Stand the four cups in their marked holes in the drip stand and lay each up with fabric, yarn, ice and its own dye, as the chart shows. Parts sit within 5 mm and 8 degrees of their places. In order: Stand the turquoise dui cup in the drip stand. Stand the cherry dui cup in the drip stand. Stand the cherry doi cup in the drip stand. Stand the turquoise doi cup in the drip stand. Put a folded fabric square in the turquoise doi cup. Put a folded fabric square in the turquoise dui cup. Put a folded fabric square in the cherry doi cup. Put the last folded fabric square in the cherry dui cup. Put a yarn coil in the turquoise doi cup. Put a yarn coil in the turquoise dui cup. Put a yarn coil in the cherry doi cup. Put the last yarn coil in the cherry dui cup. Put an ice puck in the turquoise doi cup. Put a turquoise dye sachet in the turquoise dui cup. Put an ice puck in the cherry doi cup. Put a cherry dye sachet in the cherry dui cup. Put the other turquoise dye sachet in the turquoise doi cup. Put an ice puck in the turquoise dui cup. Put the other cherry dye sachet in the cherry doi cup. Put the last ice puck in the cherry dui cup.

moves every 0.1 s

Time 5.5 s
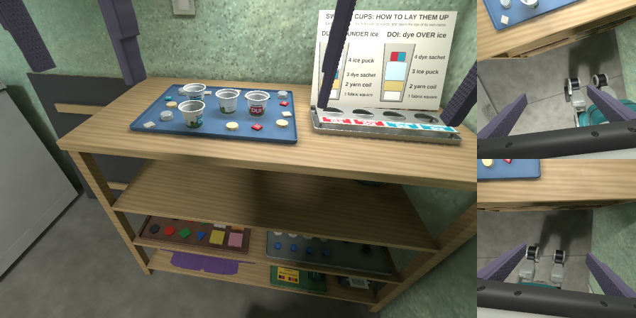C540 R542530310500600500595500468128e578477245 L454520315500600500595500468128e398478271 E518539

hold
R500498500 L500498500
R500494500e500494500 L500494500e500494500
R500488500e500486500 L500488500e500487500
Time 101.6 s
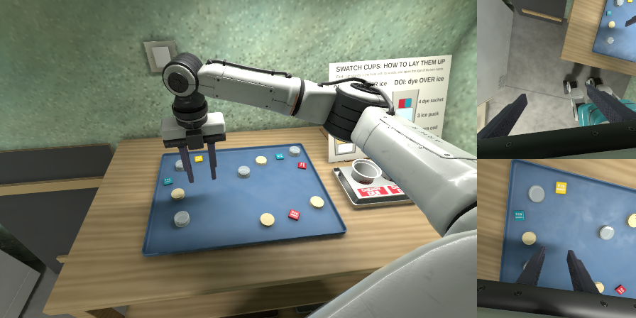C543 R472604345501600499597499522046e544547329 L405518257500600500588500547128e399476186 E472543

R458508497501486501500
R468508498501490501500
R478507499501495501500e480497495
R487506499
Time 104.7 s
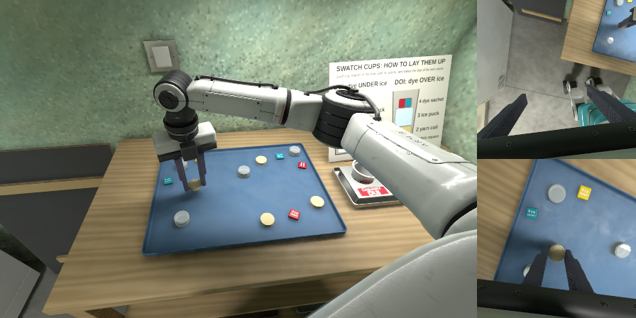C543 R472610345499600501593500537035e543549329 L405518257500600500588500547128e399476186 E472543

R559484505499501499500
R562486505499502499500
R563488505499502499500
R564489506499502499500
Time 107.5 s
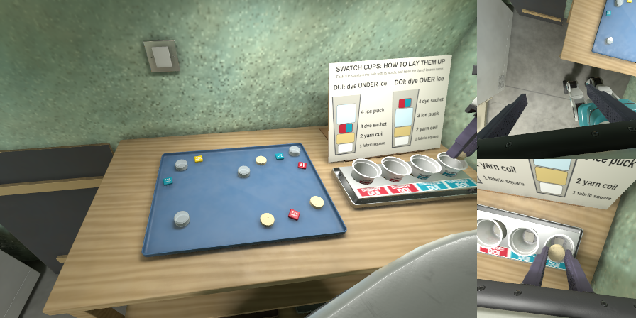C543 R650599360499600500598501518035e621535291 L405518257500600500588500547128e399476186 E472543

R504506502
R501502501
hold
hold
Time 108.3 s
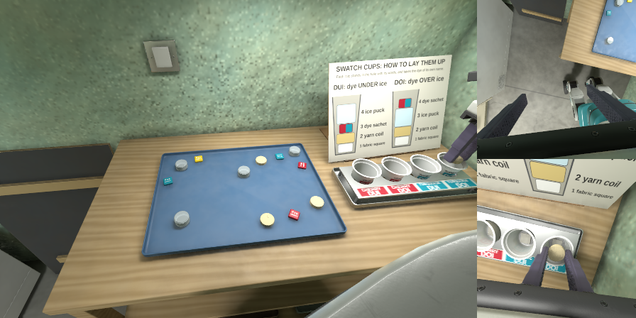C543 R651603360500600499598500518035e621536292 L405518257500600500588500547128e399476186 E472543

R500504500500500500506
hold
hold
hold
hold
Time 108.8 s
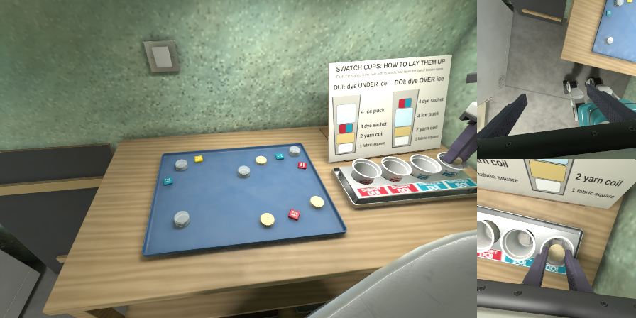C543 R651604361500600500598500518035e621536292 L405518257500600500588500547128e399476186 E472543

hold
hold
hold
hold
R499494501
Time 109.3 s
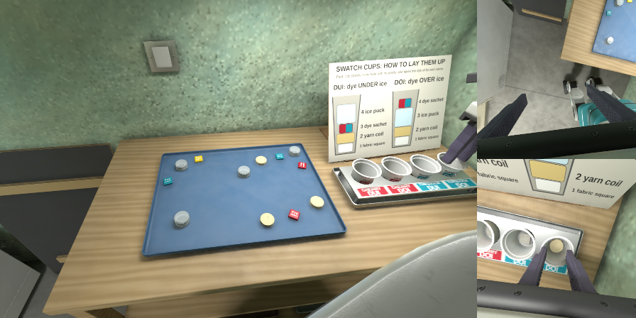C543 R651603361500600500598500518041e621536292 L405518257500600500588500547128e399476186 E472543

R496489501
R485487502
R473487502500501500505
R459491505500502500500
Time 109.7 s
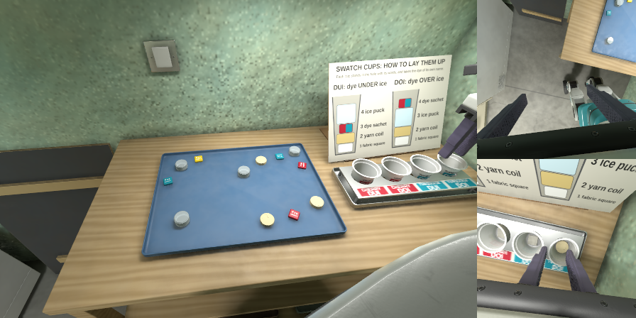C543 R644598361500600500598500517041e622535290 L405518257500600500588500547128e399476186 E472543

R449495506500503500500
R442498507500503501500
R439500507500504501500
R437501507500505501500
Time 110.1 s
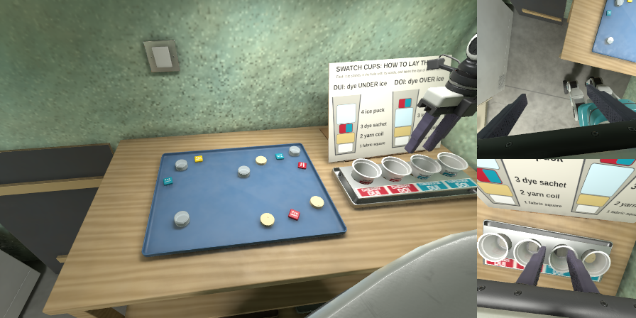C543 R620597364501600500599499512046e622535289 L405518257500600500588500547128e399476186 E472543

R436502508500505501500
R437503508500505501500
R437503507500505501500
R438503507500505501500e484507524
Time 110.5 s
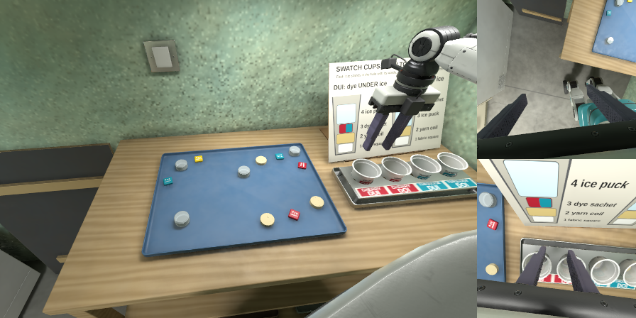C543 R593598368501600500600499505046e617537297 L405518257500600500588500547128e399476186 E472543

R438503507500505501500e480506527
R437504508500505501500e476505528
R437505508500505500500
R438506507500505500500
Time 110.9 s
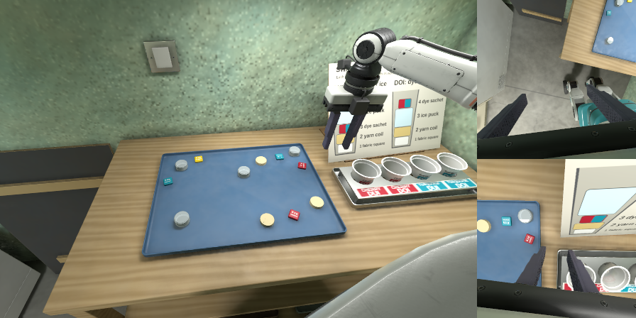C543 R565600371501600500600499497046e607540309 L405518257500600500588500547128e399476186 E472543

R438506507500505501500
R438506507500505501500
R439507507500504501500
R443508507500504500500e459504521
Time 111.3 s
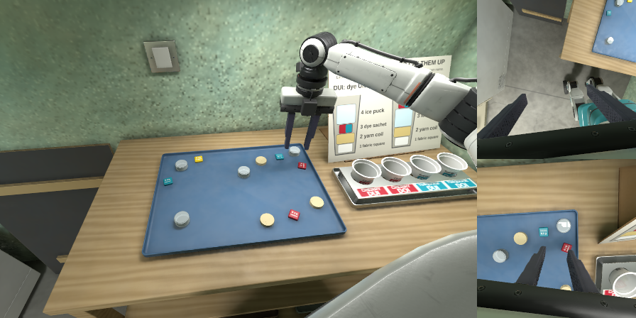C543 R538603374500600499599500490046e590544321 L405518257500600500588500547128e399476186 E472543

R449509506501503500500e462502517
R458509505501502501500
R469510504
R480510503500501500500
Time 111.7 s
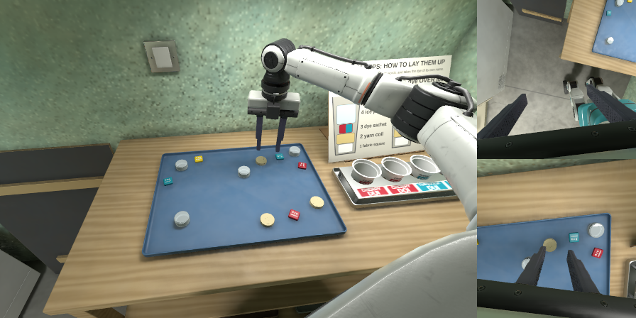C543 R520607377500600499599500486046e575546327 L405518257500600500588500547128e399476186 E472543

R488508501
R495504500
hold
R500500501
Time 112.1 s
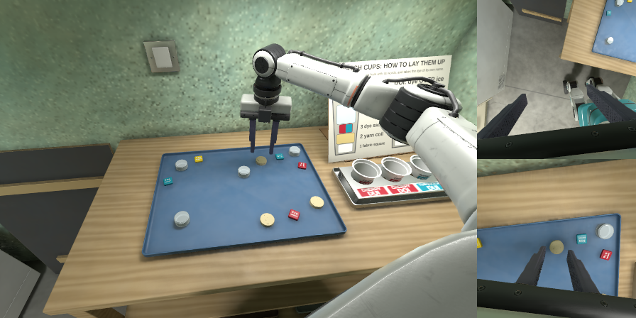C543 R517609377501600500599499485046e572546328 L405518257500600500588500547128e399476186 E472543

hold
R500500500
R500501499
R500505499
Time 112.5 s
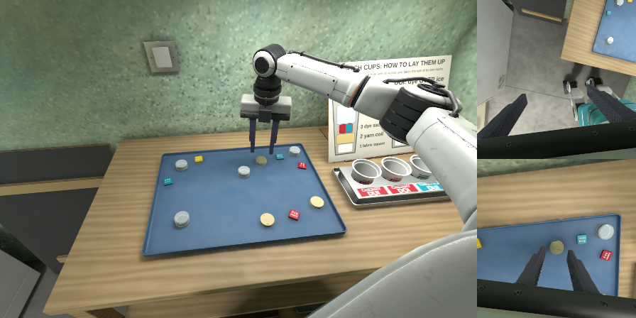C543 R517609377500600500599500485046e572547328 L405518257500600500588500547128e399476186 E472543

R501511500
R501518500
R500522500
R500519500
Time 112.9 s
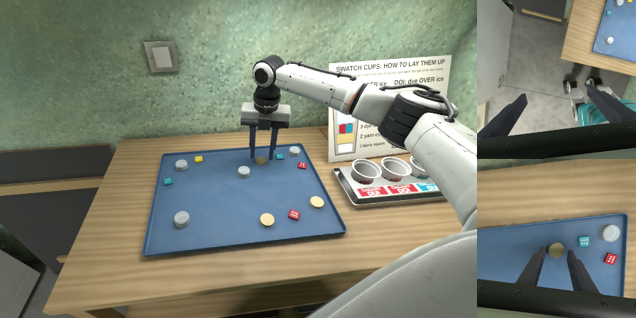C543 R517616377501600499599499485046e572550327 L405518257500600500588500547128e399476186 E472543

R500512500
R500505500
hold
hold
R500500500500500500486
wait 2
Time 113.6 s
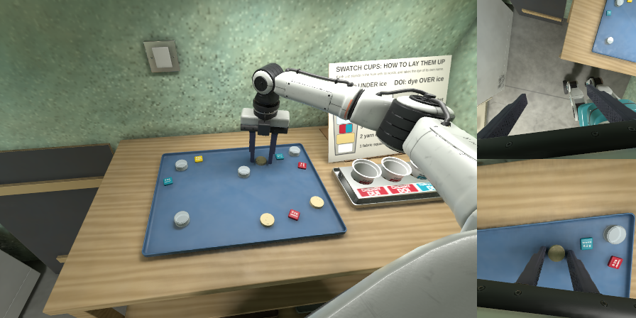C543 R517619377500600500599499485046e572551327 L405518257500600500588500547128e399476186 E472543

hold
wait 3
R500500500500500500496
hold
hold
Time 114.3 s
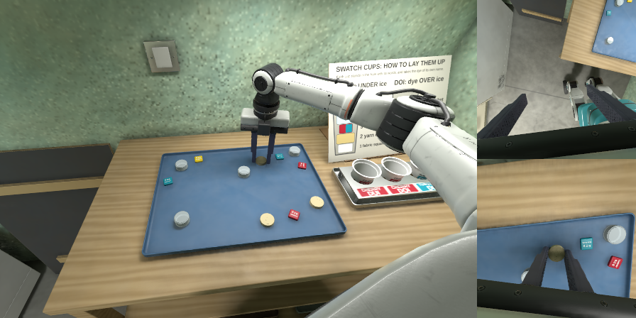C543 R517619377500600500599499485035e572551327 L405518257500600500588500547128e399476186 E472543

R500494500
R500487500
R502477499
R506469499
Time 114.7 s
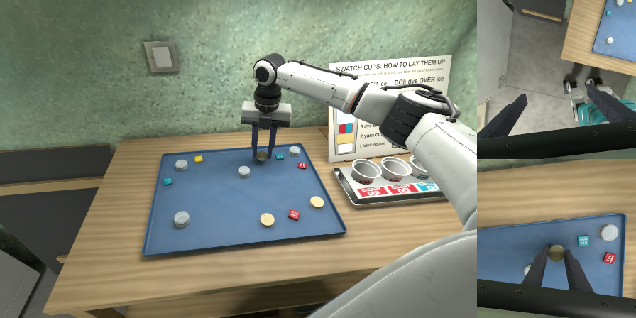C543 R517612377500600500599500485035e573549327 L405518257500600500588500547128e399476186 E472543

R521465497500500500500
R536465494e533482491
R550473492
R558482490
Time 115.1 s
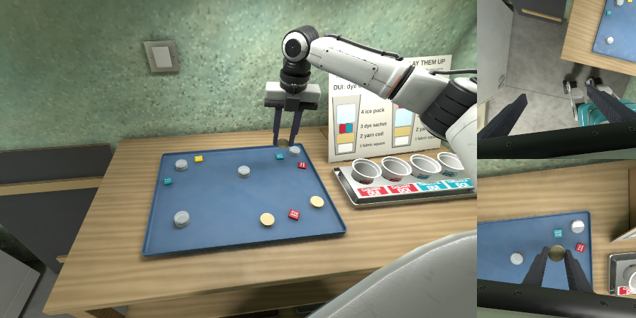C543 R535598374500600501599500485035e586542324 L405518257500600500588500547128e399476186 E472543

R562489490
R563493490
R563495490
R563496490
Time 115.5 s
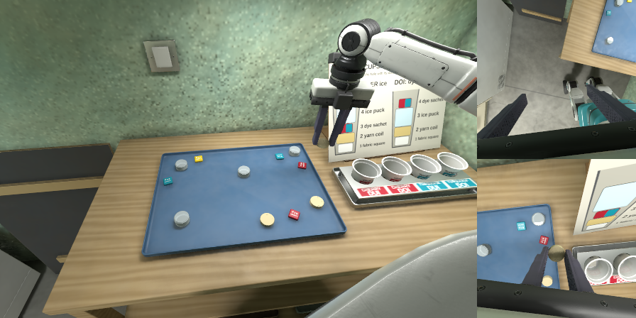C543 R562595370500600500599500486035e604540311 L405518257500600500588500547128e399476186 E472543

R563498490
R563499490
R563500490
R563500490
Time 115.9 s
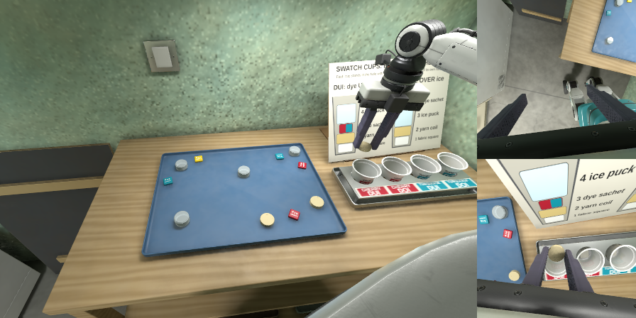C543 R590595365500600500599500486035e617537298 L405518257500600500588500547128e399476186 E472543

R563501490
R562502490
R558503491
R553505492
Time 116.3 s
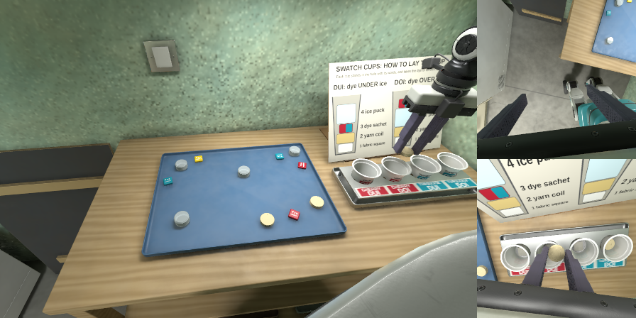C543 R616596361500600500599500486035e623534287 L405518257500600500588500547128e399476186 E472543

R543506493
R533507495
R522507497
R513507498
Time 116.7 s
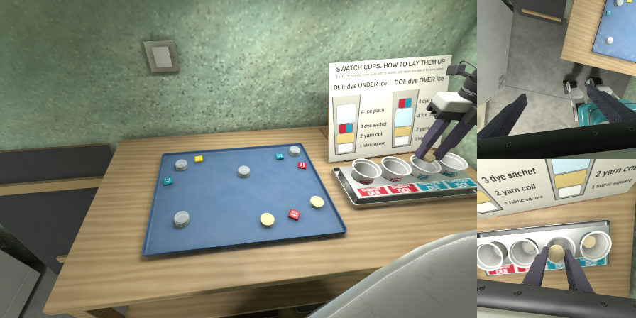C543 R629599359500600500599500485035e625533284 L405518257500600500588500547128e399476186 E472543

R506504499
hold
hold
hold
R500504500
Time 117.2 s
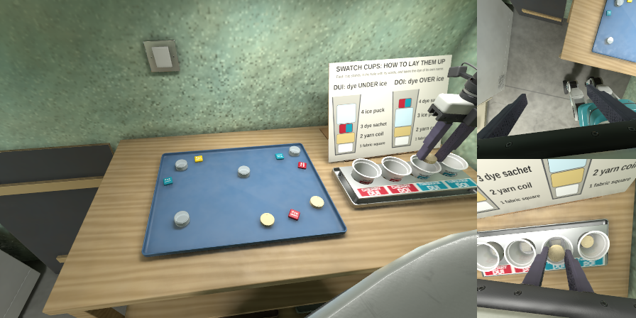C543 R630600358500600500599500485035e625532283 L405518257500600500588500547128e399476186 E472543

R500509500
R500509499
R500507500500500501510
R500504500500500501506
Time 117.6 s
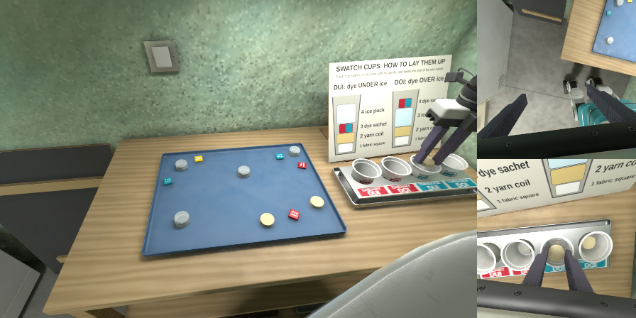C543 R630603358500600500599500485035e625533283 L405518257500600500588500547128e399476186 E472543

R500501500500500500500
hold
hold
R500500500
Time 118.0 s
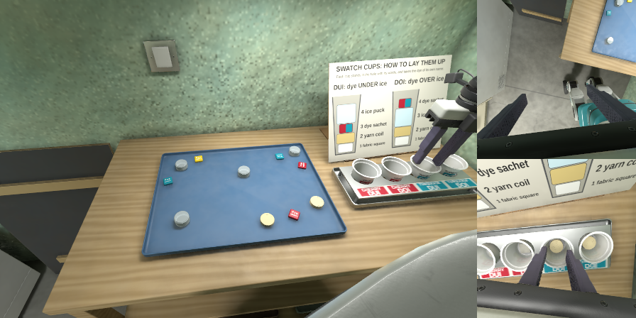C543 R630603358500600500599500485041e625533283 L405518257500600500588500547128e399476186 E472543

hold
hold
R499495500
R497489499
R488484496500501500500
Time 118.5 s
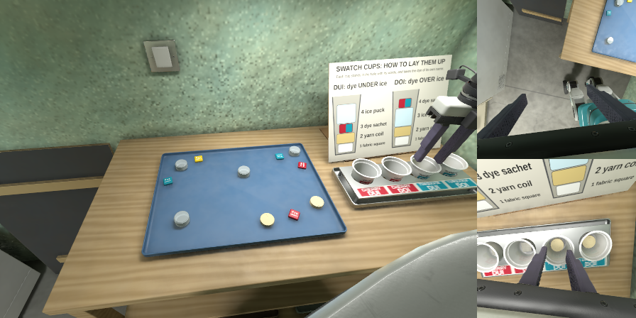C543 R629600358500600500599500485041e625532283 L405518257500600500588500547128e399476186 E472543

R476483493500502500504e503500494
R463487490500505500500e504503492
R454493487500509500500e503502492
R449497486500511500500e501498497
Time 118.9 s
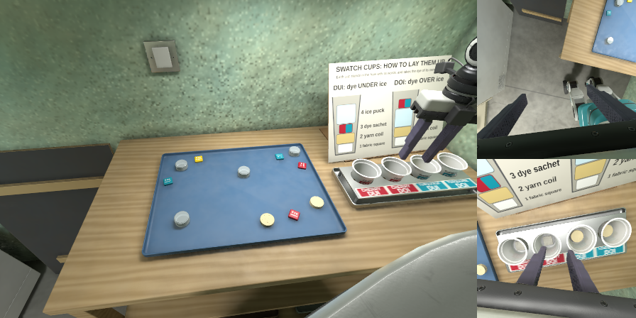C543 R611596353501600501597499476045e626533280 L405518257500600500588500547128e399476186 E472543

R448499484499512501500e500499500
R447500484499513501500
R447502485499514501500
R447504485499514501500
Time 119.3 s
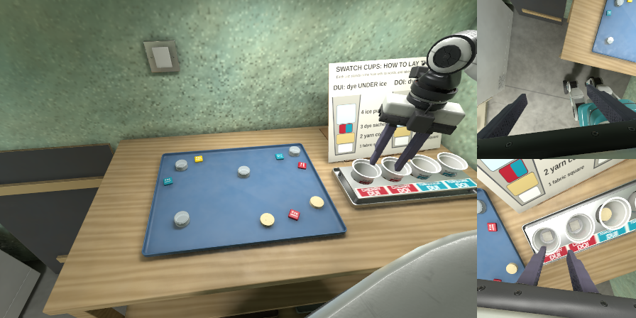C543 R589596347501600500590499457045e626533281 L405518257500600500588500547128e399476186 E472543

R447505485500513501500
R448507485500513501500
R448508486499513501500
R450511486499512501500
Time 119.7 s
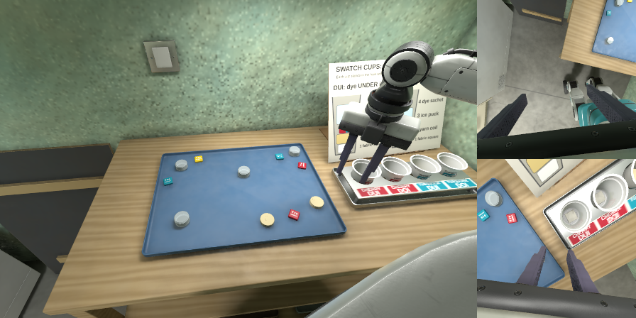C543 R569598341501600500581499442045e622535289 L405518257500600500588500547128e399476186 E472543

R454514487500510501500
R463517489500508501500
R473518492500506501500
R485516496
